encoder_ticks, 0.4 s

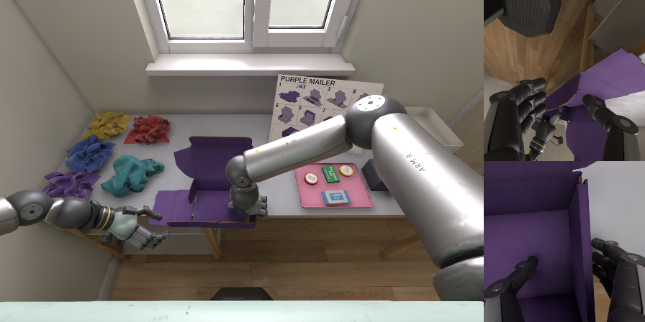R joints 84 6 -120 101 -66 -26 -83, 452 -22 783, 27 -7 -96, -4 -100 6, 81, tips 0 -51 144, 23 49 147, 0 48 147, -23 49 147. L joints 56 85 -95 120 -31 11 -38, 362 265 836, 13 -62 -77, 91 38 -15, 55, tips 0 38 145, 23 -36 147, 0 -36 147, -23 -36 147. Torso joints 760. Base. Head 0 52. Camera 127 2 1480, 61 0 -79, 0 -100 0
3003,2115,685,3195,1293,1747,1102,81,0,-51,144,23,49,147,0,48,147,-23,49,147,2690,3016,965,3409,1691,2168,1612,55,0,38,145,23,-36,147,0,-36,147,-23,-36,147,760,0,0,2048,2047,2640

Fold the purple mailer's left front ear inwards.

2997,2099,678,3173,1282,1754,1103,81,0,-51,146,23,49,147,0,48,147,-23,49,147,2619,2982,925,3432,1793,2080,1608,56,0,38,145,23,-36,147,0,-35,147,-23,-35,147,760,0,0,2048,2046,2639
